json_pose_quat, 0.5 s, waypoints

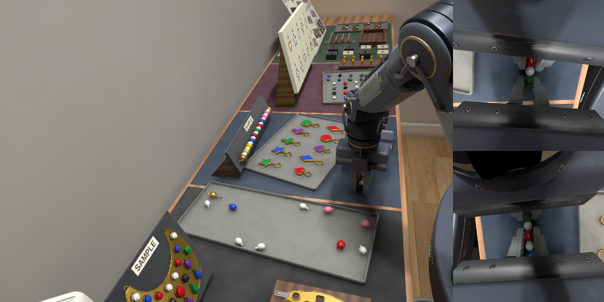R 350 -46 856, -3 57 -82, 100 4 0, 15. L 348 -6 853, 0 0 -100, -100 -7 0, 15. Base. Camera 205 719 1440, 49 -69 -53, -85 -50 -14
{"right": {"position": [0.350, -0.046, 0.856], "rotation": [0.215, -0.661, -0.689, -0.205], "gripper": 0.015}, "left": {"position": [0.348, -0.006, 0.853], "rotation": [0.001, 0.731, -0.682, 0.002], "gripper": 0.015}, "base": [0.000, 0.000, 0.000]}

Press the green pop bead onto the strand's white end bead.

{"right": {"position": [0.348, -0.032, 0.854], "rotation": [0.215, -0.660, -0.689, -0.209], "gripper": 0.000}, "left": {"position": [0.349, -0.021, 0.855], "rotation": [0.005, 0.730, -0.684, 0.006], "gripper": 0.000}}
